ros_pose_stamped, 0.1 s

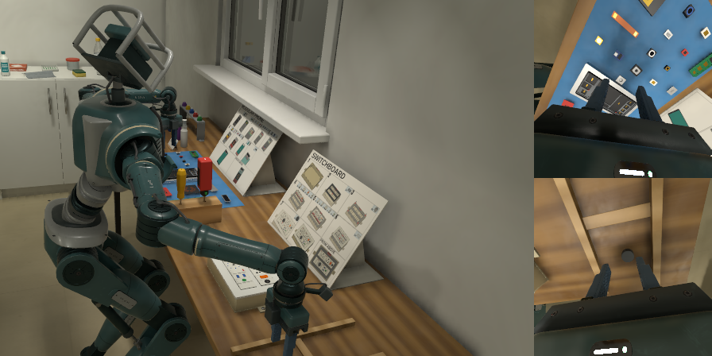R 252 -718 56, 0 1 -100, 3 -100 -1, 46. L 299 457 117, 0 0 -100, 91 41 0, 48. Base. Camera -203 -1465 814, 42 82 -38, 90 -42 9
right_pose: {position: {x: 0.2518, y: -0.7178, z: 0.0561}, orientation: {x: -1.000, y: -0.017, z: 0.002, w: 0.007}}
right_gripper: {position: 0.0455}
left_pose: {position: {x: 0.2991, y: 0.4566, z: 0.1173}, orientation: {x: 0.542, y: 0.840, z: -0.002, w: 0.001}}
left_gripper: {position: 0.0479}
base: {forward: 0.0000, left: 0.0000, turn_left: 0.000}

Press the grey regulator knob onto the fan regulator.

right_pose: {position: {x: 0.2520, y: -0.7263, z: 0.0546}, orientation: {x: -1.000, y: 0.004, z: 0.003, w: 0.001}}
left_pose: {position: {x: 0.2990, y: 0.4569, z: 0.1170}, orientation: {x: 0.542, y: 0.840, z: -0.002, w: 0.001}}
base: {forward: 0.0000, left: -0.0001, turn_left: 0.000}
